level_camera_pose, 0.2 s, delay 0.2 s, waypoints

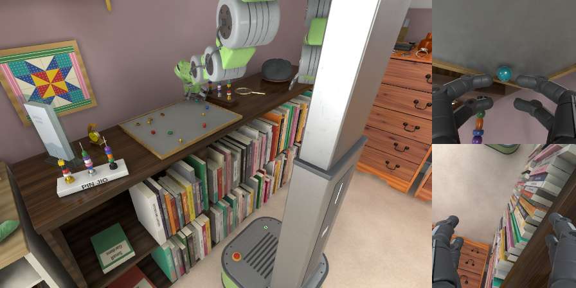R 470 464 1227, 0 100 0, -93 0 37, 126, tips 18 -74 147, 18 74 147, -18 74 147, -18 -74 147. L -119 518 1280, 17 79 59, -96 0 28, 28, tips 18 22 131, 18 -22 131, -18 -22 131, -18 22 131. Base. Camera 549, -2 55 83, 100 3 0
R617616557500600500407500537126t500500500i500500500m500500500r500500500 L470629570517579559404500528028t500500500i500500500m500500500r500500500 B500500500

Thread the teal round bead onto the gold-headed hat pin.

L470632570517579559404500528028t500498500m500501500r500499500
